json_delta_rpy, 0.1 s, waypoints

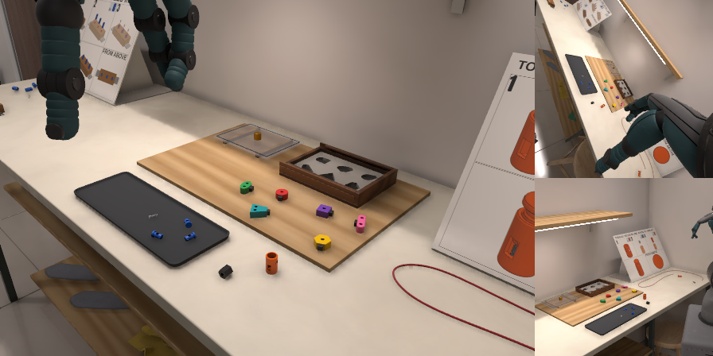R 140 -340 1094, 0 0 -100, 100 0 0, 78, tips 13 -10 103, 16 89 104, 3 72 103. Base. Camera -60 -488 1165, 84 29 -47, 33 -94 1

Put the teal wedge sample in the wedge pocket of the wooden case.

{"arm": {"position": {"x": -0.2, "y": -0.2, "z": 0.2}, "rotation": {"roll": 0.0, "pitch": 0.1, "yaw": 0.0}, "grip": 0.78, "thumb": {"thumb_x": -0.1, "thumb_y": 0.0, "thumb_z": 0.0}, "index": {"index_x": -2.2, "index_y": 0.0, "index_z": 0.1}, "middle": {"middle_x": 1.1, "middle_y": -33.5, "middle_z": -30.1}}}
